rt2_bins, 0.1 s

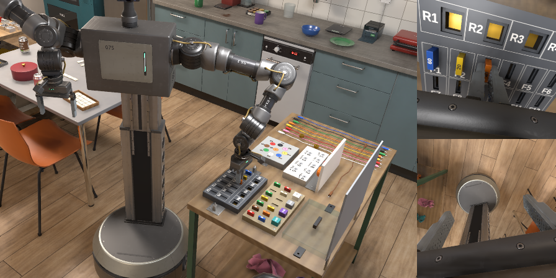R 378 -200 355, 0 0 -100, 0 -100 0, 110. L 255 505 25, 0 0 -100, 86 -50 0, 8. Base. Camera 1693 430 1169, -83 -4 -55, -9 99 6

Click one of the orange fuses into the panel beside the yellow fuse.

0 128 128 128 128 128 128 0 128 128 125 128 128 128 255 128 128 128
